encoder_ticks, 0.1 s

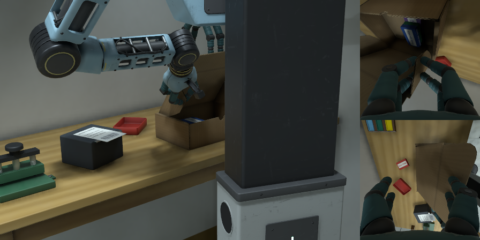R joints 61 23 -64 92 59 -97 -143, 509 -63 1056, 13 5 -99, -92 -37 -14, 110, tips 19 -63 131, 19 63 131, -19 63 131, -19 -63 131. L joints 29 34 -81 119 -10 -75 18, 415 37 944, 71 -15 -69, -18 90 -39, 3, tips 19 8 131, 19 -11 132, -19 -11 132, -19 8 130. Torso joints 841. Base. Camera -896 424 1274, 92 -27 -28, -29 -96 -2
2748,2310,1322,3096,2716,941,422,110,19,-63,131,19,63,131,-19,63,131,-19,-63,131,2380,2439,1129,3407,1930,1200,2247,3,19,8,131,19,-11,132,-19,-11,132,-19,8,130,841,0,0,2048

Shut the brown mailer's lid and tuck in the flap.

2747,2310,1322,3096,2716,941,422,110,19,-63,131,19,63,131,-19,63,131,-19,-63,131,2380,2439,1128,3406,1928,1201,2248,42,19,34,130,19,-32,131,-19,-33,131,-19,32,131,841,0,0,2048
